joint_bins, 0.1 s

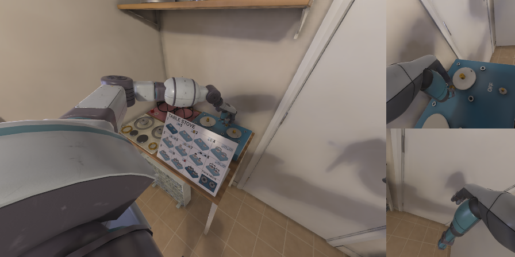R joints 87 64 -81 115 -126 68 -124, 672 -287 246, 0 0 -100, 100 0 0, 119, tips 21 -14 152, 30 130 154, 6 130 155. L joints 81 65 -85 94 82 -40 -1, 725 369 136, 2 -2 -100, -87 50 -3, 0, tips 21 -44 153, 24 -74 155, 9 -56 79. Torso joints 560. Base. Head 45 42. Camera 99 59 687, 53 53 -67, 71 -71 0

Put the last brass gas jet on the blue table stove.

128 128 128 128 128 128 128 255 128 128 128 128 128 128 128 128 128 128 124 127 127 123 128 134 1 128 128 128 128 128 128 128 128 128 129 128 128 128 128 128
